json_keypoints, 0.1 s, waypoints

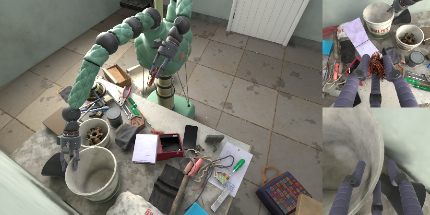R 122 -1022 166, 26 -63 -73, -32 -77 56, 42. L 291 -546 416, -8 -81 -58, -94 -13 32, 27. Camera 691 -1106 1023, -36 52 -77, 85 52 -4
{"right": {"points": [91.4, -945.7, 253.4, 132.1, -997.8, 148.5, 112.3, -1045.7, 183.1]}, "left": {"points": [301.5, -448.1, 485.6, 269.4, -548.6, 423.8, 313.3, -542.6, 408.9]}}

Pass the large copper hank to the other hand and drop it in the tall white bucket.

{"right": {"points": [92.3, -945.5, 251.2, 125.8, -1013.3, 157.4, 118.5, -1030.4, 169.8]}, "left": {"points": [301.9, -447.9, 485.5, 281.7, -546.8, 419.8, 300.7, -544.2, 413.2]}}
